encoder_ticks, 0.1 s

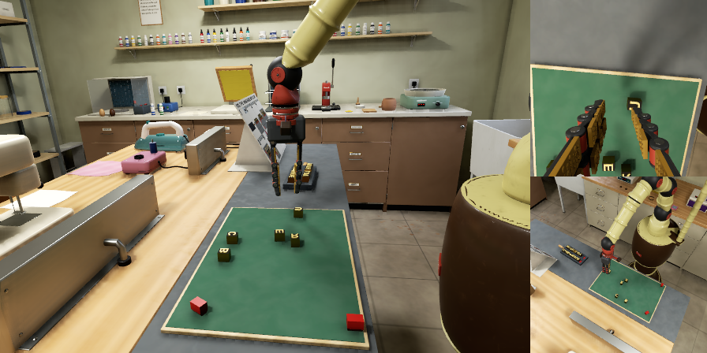R joints -1 12 35 92 0 40 66, 573 10 97, 0 0 -100, -90 -43 0, 36. Torso joints 255. Base. Camera 246 772 400, 43 -84 -32, -89 -45 -4
2036,2187,2449,3098,2044,2506,2794,36,255,0,0,2048

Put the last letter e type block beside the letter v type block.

1965,2186,2456,3106,2056,2491,2812,36,255,0,0,2048
